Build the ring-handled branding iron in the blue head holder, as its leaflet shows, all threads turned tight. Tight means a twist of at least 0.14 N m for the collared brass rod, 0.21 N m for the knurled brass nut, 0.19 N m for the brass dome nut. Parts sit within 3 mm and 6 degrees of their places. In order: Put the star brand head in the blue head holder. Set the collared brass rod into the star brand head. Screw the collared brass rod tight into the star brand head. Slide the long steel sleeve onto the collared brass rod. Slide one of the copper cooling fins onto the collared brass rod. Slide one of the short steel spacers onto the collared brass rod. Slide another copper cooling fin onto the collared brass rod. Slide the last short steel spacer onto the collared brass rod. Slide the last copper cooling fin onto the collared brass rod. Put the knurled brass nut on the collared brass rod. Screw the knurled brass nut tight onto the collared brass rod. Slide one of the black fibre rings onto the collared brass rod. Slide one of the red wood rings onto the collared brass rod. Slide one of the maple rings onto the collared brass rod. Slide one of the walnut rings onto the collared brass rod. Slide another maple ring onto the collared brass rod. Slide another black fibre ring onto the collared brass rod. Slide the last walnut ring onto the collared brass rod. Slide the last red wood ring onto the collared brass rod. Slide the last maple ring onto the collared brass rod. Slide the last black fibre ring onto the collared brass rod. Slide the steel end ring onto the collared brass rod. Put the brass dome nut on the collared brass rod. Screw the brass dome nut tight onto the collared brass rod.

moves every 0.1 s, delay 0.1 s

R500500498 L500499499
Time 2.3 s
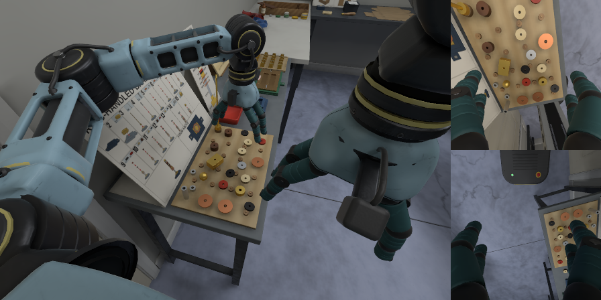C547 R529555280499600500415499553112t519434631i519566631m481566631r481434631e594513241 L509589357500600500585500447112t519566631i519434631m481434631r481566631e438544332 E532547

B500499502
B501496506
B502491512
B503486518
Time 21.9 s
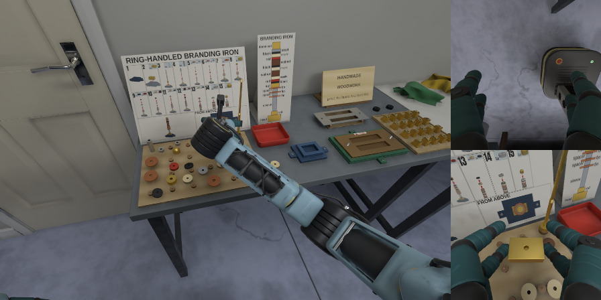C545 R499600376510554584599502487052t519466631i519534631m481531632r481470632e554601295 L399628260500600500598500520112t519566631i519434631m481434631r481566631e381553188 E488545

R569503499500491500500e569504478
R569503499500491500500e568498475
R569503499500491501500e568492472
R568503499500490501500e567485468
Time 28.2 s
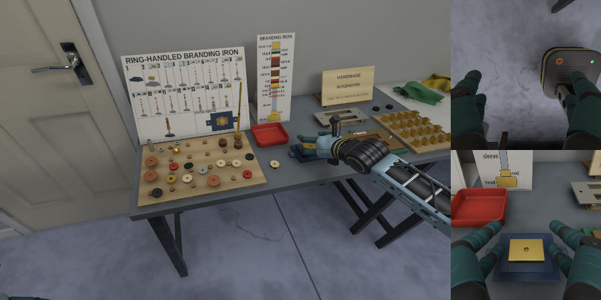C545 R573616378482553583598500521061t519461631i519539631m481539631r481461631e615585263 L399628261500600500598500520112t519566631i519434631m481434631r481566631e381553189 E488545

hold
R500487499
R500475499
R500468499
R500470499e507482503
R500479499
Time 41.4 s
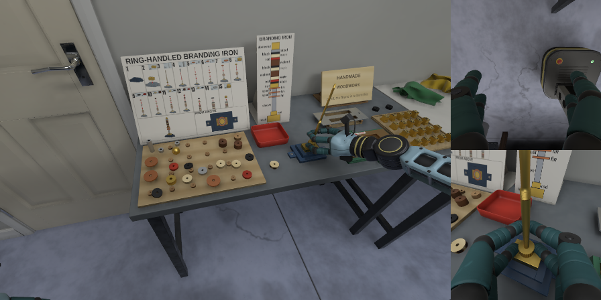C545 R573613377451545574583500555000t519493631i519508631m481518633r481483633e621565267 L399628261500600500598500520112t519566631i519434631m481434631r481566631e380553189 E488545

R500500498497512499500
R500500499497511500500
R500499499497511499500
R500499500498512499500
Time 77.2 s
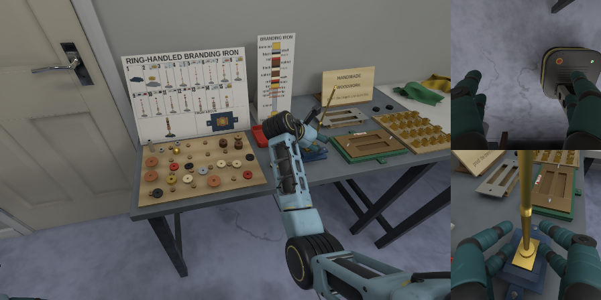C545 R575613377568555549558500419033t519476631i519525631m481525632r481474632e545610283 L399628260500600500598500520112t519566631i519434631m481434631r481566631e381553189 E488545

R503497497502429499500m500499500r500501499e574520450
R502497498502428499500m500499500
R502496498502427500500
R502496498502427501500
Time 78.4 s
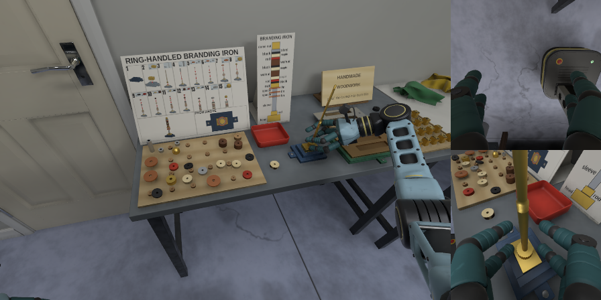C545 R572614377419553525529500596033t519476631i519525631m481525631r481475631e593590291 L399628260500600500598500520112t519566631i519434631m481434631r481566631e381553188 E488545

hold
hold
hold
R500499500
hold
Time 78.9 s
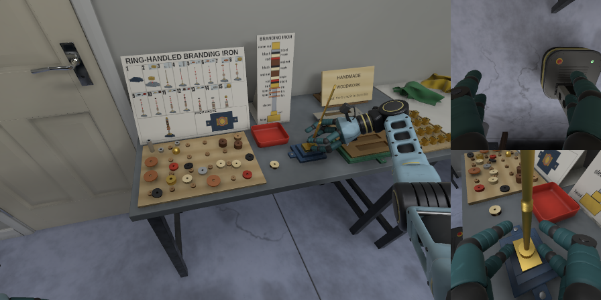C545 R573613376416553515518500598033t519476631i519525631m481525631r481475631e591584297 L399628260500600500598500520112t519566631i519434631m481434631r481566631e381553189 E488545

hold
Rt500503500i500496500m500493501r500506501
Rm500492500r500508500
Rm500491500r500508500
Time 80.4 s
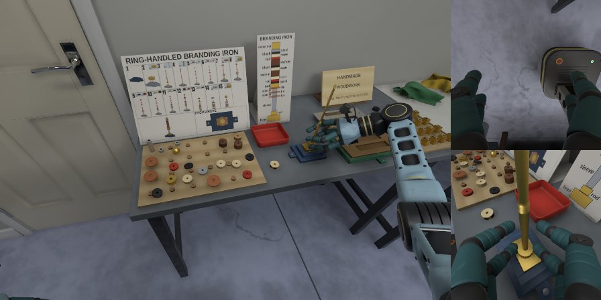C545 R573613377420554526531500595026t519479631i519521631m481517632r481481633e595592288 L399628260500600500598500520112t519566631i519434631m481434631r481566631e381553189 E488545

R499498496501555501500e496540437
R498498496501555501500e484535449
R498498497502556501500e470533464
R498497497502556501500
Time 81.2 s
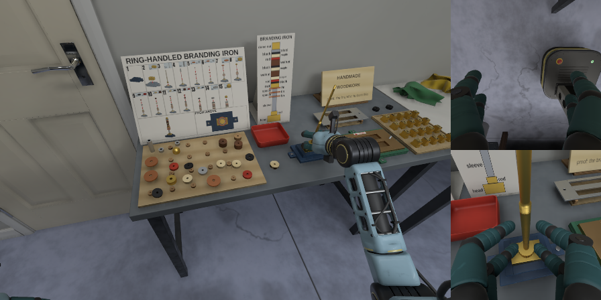C545 R574613377498555584600500502026t519479631i519521631m481518633r481483633e578616263 L399628261500600500598500520112t519566631i519434631m481434631r481566631e381553189 E488545

R498496499501558500500e431493538
R497496499501558499500e441481546
R497497500501557498500e451470552
R498497500501555498500
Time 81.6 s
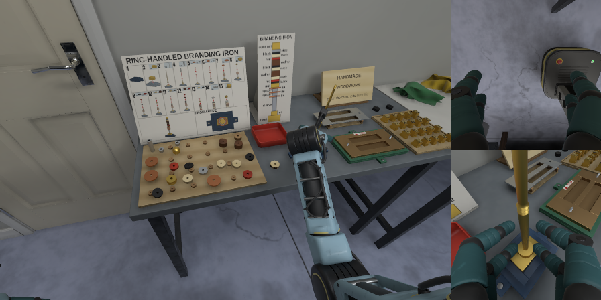C545 R575613377556555563575501433026t519479631i519521631m481517632r481482633e554616275 L399628261500600500598500520112t519566631i519434631m481434631r481566631e381553189 E488545

R498498500500552499500
R499498500500543499500
R500499500500532499500
R500499499500518499500
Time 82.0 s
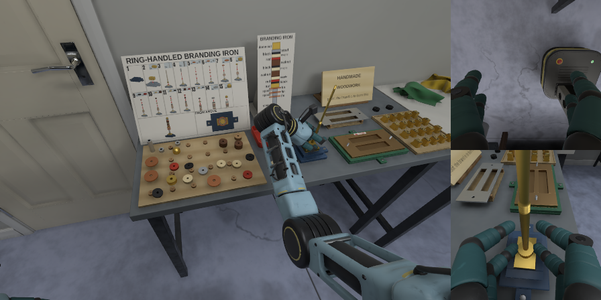C545 R575613377581554524529500404026t519479631i519521631m481517632r481482633e543602293 L399628260500600500598500520112t519566631i519434631m481434631r481566631e381553189 E488545

hold
hold
R500499499500501501500
hold
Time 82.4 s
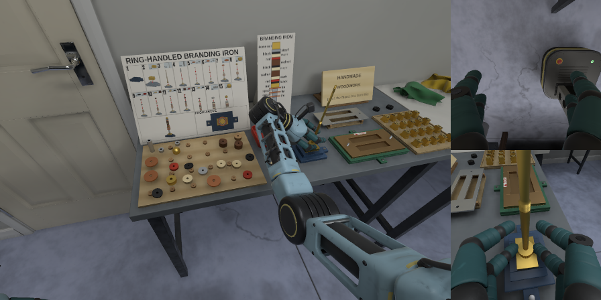C545 R575613376585553506507500400026t519479631i519521631m481518632r481482633e541595298 L399628260500600500598500520112t519566631i519434631m481434631r481566631e381553188 E488545

hold
hold
R501499499500499500500m500495499r500505499
Rm500499500r500499500
R501499499500498500500t500498500i500502500m500502500r500498500
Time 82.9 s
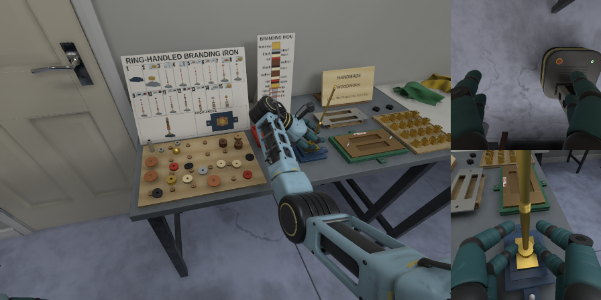C545 R575613376584553506507500400026t519479631i519521631m481518632r481482633e541595298 L399628260500600500598500520112t519566631i519434631m481434631r481566631e381553188 E488545

R500498499500496500500t500495500i500505500m500504499r500496499
R500497499500486500500t500496500i500504500m500505499r500496499
R500497498500473501500t500499500m500507499r500494499
R501497497500457501500m500505499
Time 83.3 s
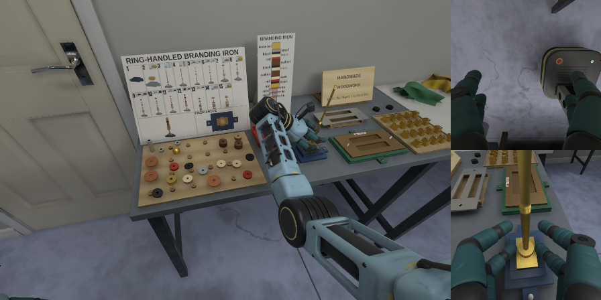C545 R575613376584553511513500401033t519475631i519524631m481521632r481478633e541598296 L399628260500600500598500520112t519566631i519434631m481434631r481566631e381553188 E488545

R502497496501443500500m500502499r500498499
R503497496501434499500
R503497496502430499500r500501499e555534438
R504497497502429499500e573519450
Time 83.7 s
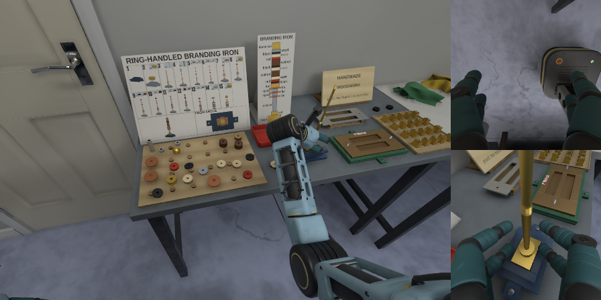C545 R575613377563555555566500425033t519476631i519525631m481525631r481474632e548614278 L399628260500600500598500520112t519566631i519434631m481434631r481566631e381553189 E488545

R503497498503428500500m500499500e589503462
R502497498502427500500
R502496498502427501500
R504495499501428502500e574461517
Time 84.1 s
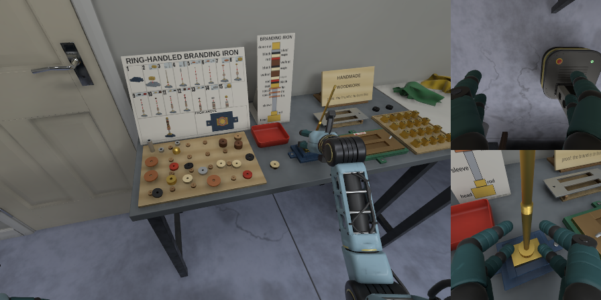C545 R574613378502555584600499498033t519476631i519525631m481525631r481475631e574617264 L399628261500600500598500520112t519566631i519434631m481434631r481566631e381553189 E488545

R506494500501429503500e551455540
R506494501502431503500e528451559
R505495502503435504500
R504496501502446503500
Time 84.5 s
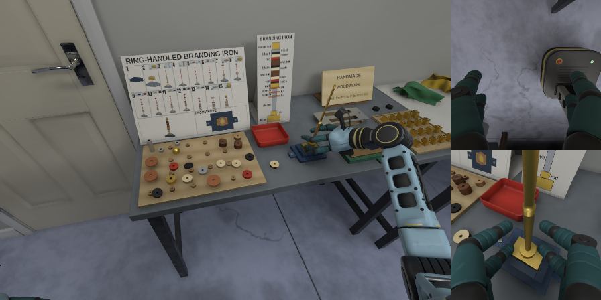C545 R572614377440556557569500572033t519476631i519525631m481524631r481475631e594604273 L399628261500600500598500520112t519566631i519434631m481434631r481566631e381553189 E488545

R503497500501458502500
R501497498501473501500
hold
hold
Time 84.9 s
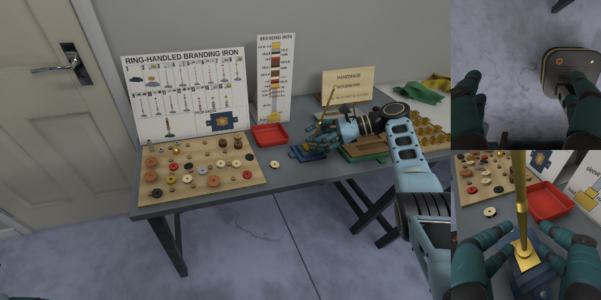C545 R573614377418553521525500597033t519476631i519525631m481524631r481475631e592586295 L399628260500600500598500520112t519566631i519434631m481434631r481566631e381553188 E488545

hold
hold
R500500499
Rt500503500i500496500m500494501r500506501
Rm500492500r500508500
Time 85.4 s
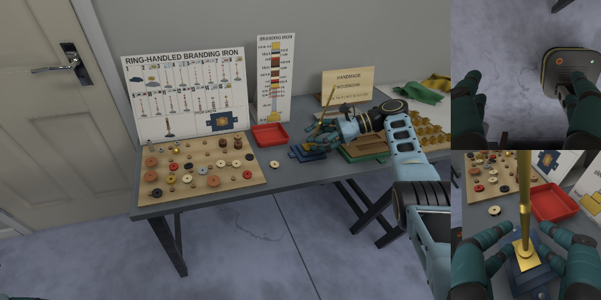C545 R572613377416553515517500598033t519476631i519525631m481524631r481475631e591583297 L399628260500600500598500520112t519566631i519434631m481434631r481566631e381553189 E488545

Rm500492500r500508500
Rm500491499r500509499
Rm500491499r500509499
Rm500490498r500509499
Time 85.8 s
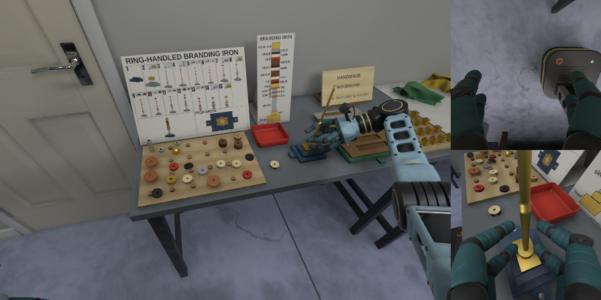C545 R573613377416553515518500598026t519479631i519521631m481517632r481482632e591583297 L399628260500600500598500520112t519566631i519434631m481434631r481566631e381553189 E488545

Rr500510498
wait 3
R500499499500510500500
R500498499500521500500
R500498498500534500500
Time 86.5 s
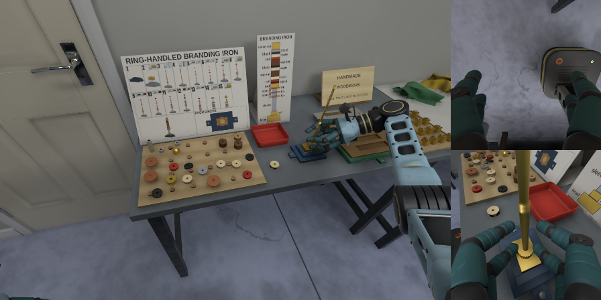C545 R573613377418553520523500597026t519479631i519521631m481517632r481482633e592585296 L399628260500600500598500520112t519566631i519434631m481434631r481566631e381553189 E488545

R500497497500544500500
R500497496500551501500e506545431
R499498496501555501500e496540437
R499498496501556501500e485535448
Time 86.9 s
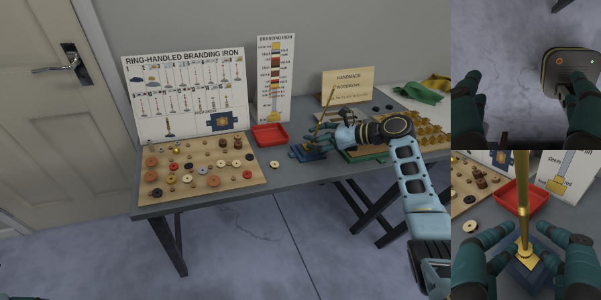C545 R573613378439555556568500574026t519479631i519521631m481517632r481482633e596600276 L399628261500600500598500520112t519566631i519434631m481434631r481566631e381553189 E488545

R498498497502556501500e472533463
R498497498502556501500
R498497498503557501500
R499497499502557501500
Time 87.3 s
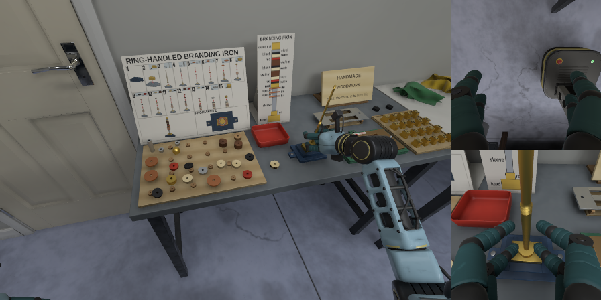C545 R574613378479555581597500526026t519479631i519521631m481518633r481483633e589611263 L399628261500600500598500520112t519566631i519434631m481434631r481566631e381553189 E488545

R499496499502558500500
R499496499501558500500
R498496499501558499500e431492538
R497497500501558499500e442480546
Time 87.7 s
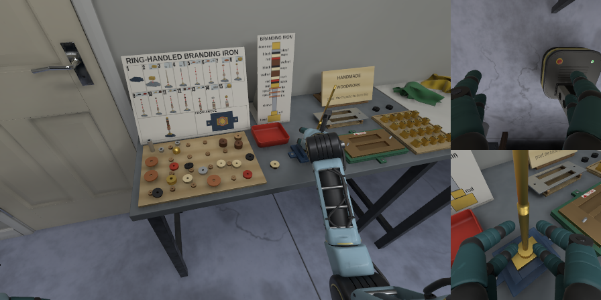C545 R575613377539554574589500454026t519479631i519521631m481517633r481482633e565618268 L399628261500600500598500520112t519566631i519434631m481434631r481566631e381553189 E488545

R497497500501557499500
R498497500501555499500
R499498500500552499500
R499498500500543499500
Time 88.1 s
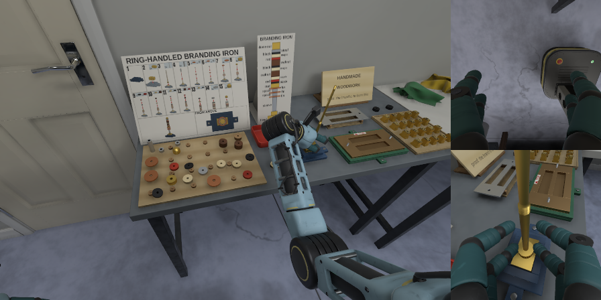C545 R575613377576554536542500409026t519479631i519521631m481517633r481482633e547610284 L399628260500600500598500520112t519566631i519434631m481434631r481566631e381553189 E488545

R500499500500532499500
R500499499500519499500
hold
hold
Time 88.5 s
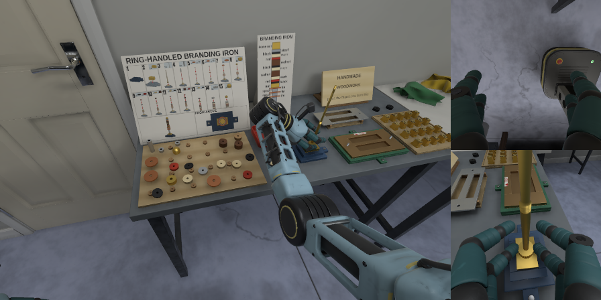C545 R575613376584553508509500400026t519479631i519521631m481517633r481483633e541596298 L399628260500600500598500520112t519566631i519434631m481434631r481566631e381553188 E488545

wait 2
Rm500493498r500507498
R500499499500499500500m500498499r500502499
R500499499500498500500t500499500i500501500m500501500r500499500
R500498499500496500500t500496500i500504500m500503500r500497500
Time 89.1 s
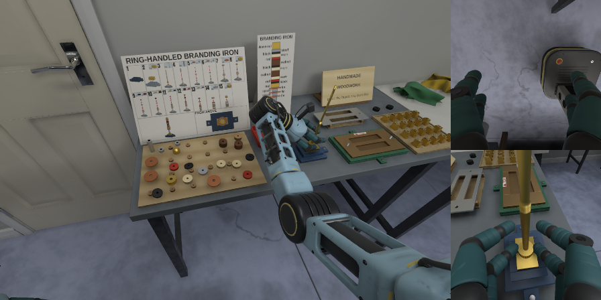C545 R575613376585553506507500400026t519479631i519521631m481518633r481482633e541595298 L399628260500600500598500520112t519566631i519434631m481434631r481566631e381553188 E488545

R500497499500486501500t500494500i500506500m500505500r500495500
R500497498500473501500t500498500i500503500m500509499r500491499
R501497497500456501500m500506499r500495499
R502497496501443500500i500499500m500503499r500498499
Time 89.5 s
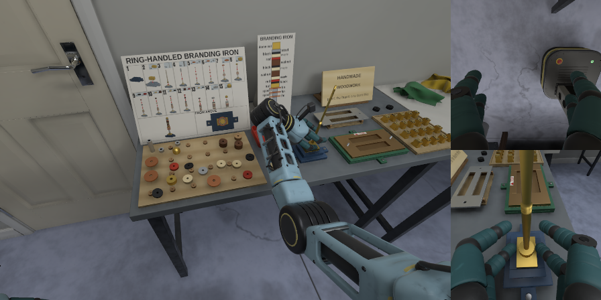C545 R575613376582554518521500402035t519474631i519525631m481523633r481477633e542601293 L399628260500600500598500520112t519566631i519434631m481434631r481566631e381553188 E488545

R503497496501434500500m500500499r500501499
R504497496502430499500m500499499r500501499e557534438
R504497497503429499500e575520449
R503497498503428499500e590503462
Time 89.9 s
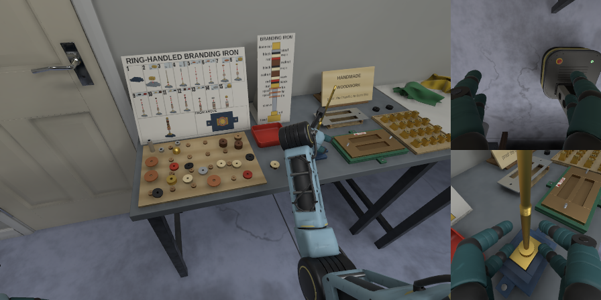C545 R575613377550556566580500440033t519475631i519525631m481525631r481475632e553616273 L399628260500600500598500520112t519566631i519434631m481434631r481566631e381553189 E488545

R502497498502427500500
R502496498501427501500
R504495498501427502500
R506494500502428503500e551455539
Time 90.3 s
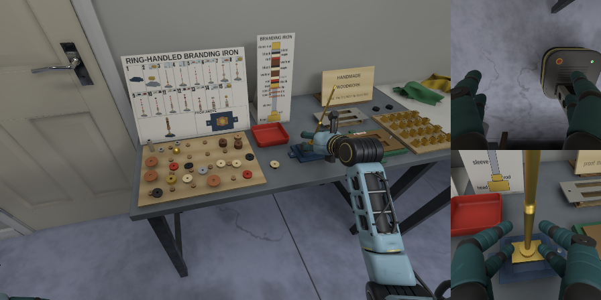C545 R573613377485556582598499519033t519475631i519524631m481525631r481475631e582614263 L399628261500600500598500520112t519566631i519434631m481434631r481566631e381553189 E488545

R506494501502432504500e527452559
R505495502502436504500
R504496501502446503500
R503497499502457502500
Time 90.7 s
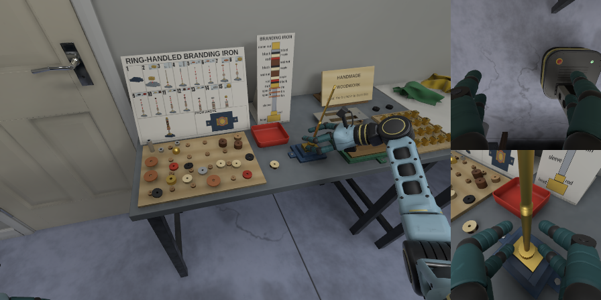C545 R572614377430555545555501584033t519475631i519524631m481525631r481475631e595599280 L399628261500600500598500520112t519566631i519434631m481434631r481566631e381553189 E488545

R501498498501473501500
R500498497
hold
R501499499500499499500
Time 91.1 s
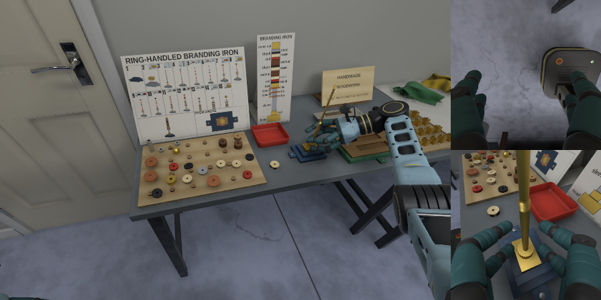C545 R573614377416552517519500598033t519475631i519524631m481525631r481475631e592584296 L399628260500600500598500520112t519566631i519434631m481434631r481566631e381553188 E488545

hold
hold
hold
Rt500503500i500497500m500494501r500507501
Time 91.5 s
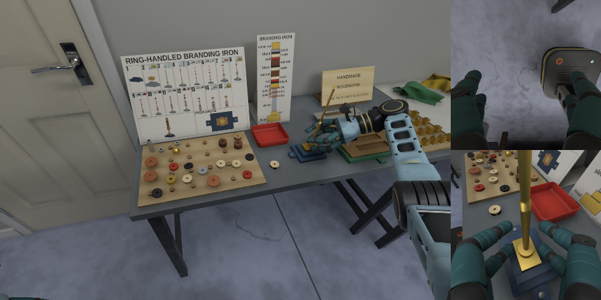C545 R573613377416553515517500598033t519475631i519524631m481525631r481475631e591583297 L399628260500600500598500520112t519566631i519434631m481434631r481566631e381553188 E488545

Rm500492500r500508500
Rt500503500i500497500m500492500r500509500
Rm500491499r500510499
Rm500491499r500510498
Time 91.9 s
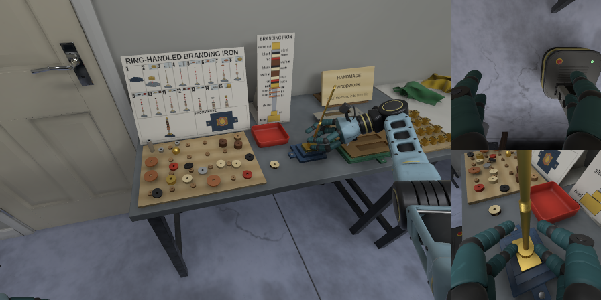C545 R573613377416553515517500598027t519479631i519521631m481518632r481482632e591583297 L399628260500600500598500520112t519566631i519434631m481434631r481566631e381553189 E488545

Rm500490498r500510498
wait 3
R499499499500510500500
R500498498500521500500
R500498497500534500500
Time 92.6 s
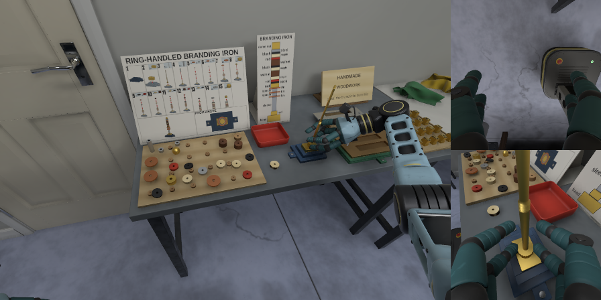C545 R573613377418553519523500597026t519479631i519521631m481517632r481482633e592584296 L399628260500600500598500520112t519566631i519434631m481434631r481566631e381553189 E488545

R499497496500544501500
R499497496500551501500e506545431
R498498496501555501500e496539436
R498498496501556501500e485535448
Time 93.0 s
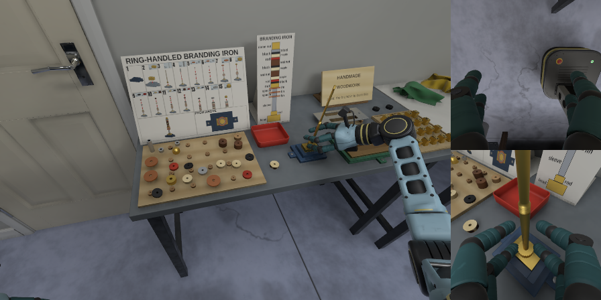C545 R573613377438555556567500574026t519479631i519521631m481518633r481482633e597600276 L399628261500600500598500520112t519566631i519434631m481434631r481566631e381553189 E488545

R498497497502556501500e471533463
R498497498502556501500
R498497499502557501500
R498496499502558501500
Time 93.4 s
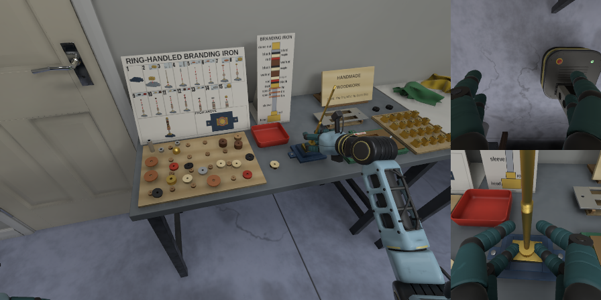C545 R573613377485555582598500518026t519479631i519521631m481519633r481483633e589612262 L399628261500600500598500520112t519566631i519434631m481434631r481566631e381553189 E488545

R498496499502558500500
R498496499502558500500e425505529
R498496500501558499500e432492538
R498496500501558499500e441481546
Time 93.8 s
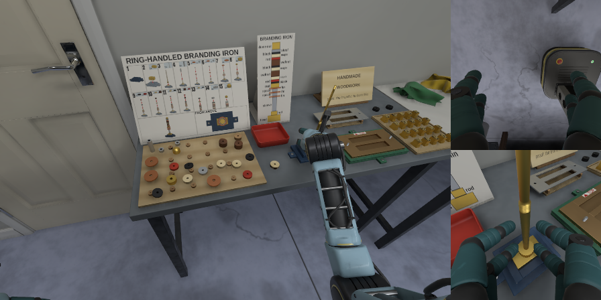C545 R575613377538555575589500454026t519479631i519521631m481518633r481483633e565618267 L399628261500600500598500520112t519566631i519434631m481434631r481566631e381553189 E488545

R497496500501557499500e449470553
R497497501501555499500e459460557
R498497501500552499500
R499498500500543499500
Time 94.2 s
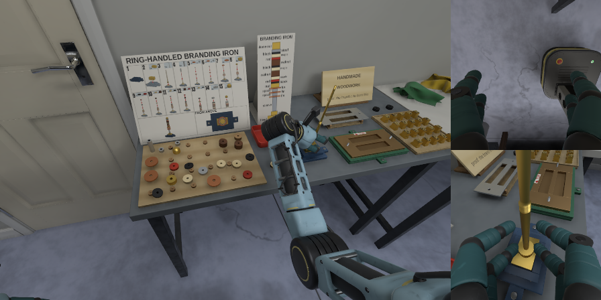C545 R575614377576554536542500409026t519479631i519521631m481518633r481483633e547610284 L399628260500600500598500520112t519566631i519434631m481434631r481566631e381553189 E488545

R500499499500532499500
R500499499500519499500
hold
hold
